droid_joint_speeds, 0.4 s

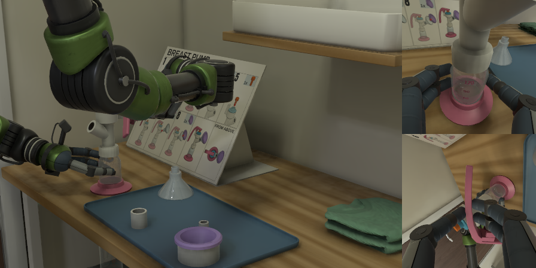R joints -6 14 72 93 -65 99, 594 36 1000, 10 78 -62, -39 -54 -75, 6, tips 0 -12 144, 12 11 146, -12 12 146. L joints 17 6 51 76 -87 -21, 541 137 853, 76 -57 -31, -60 -80 -1, 44, tips 0 30 144, 12 -31 146, -12 -30 146. Torso joints 763. Base. Camera -460 -938 1334, 75 60 -27, 62 -79 -2

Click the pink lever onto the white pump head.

[-0.11, -0.02, -0.05, 0.19, 0.66, 0.80, 1.00, 0.000, 0.000, 0.000, 0.000, 0.000, 0.000, 0.000, 0.000, 0.000, 0.00, 0.00, 0.00, 0.00, 0.00, 0.00, 0.77, 0.000, 0.000, 0.000, 0.000, 0.000, 0.000, 0.000, 0.000, 0.000, 0.000, 0.000, 0.000, 0.000]
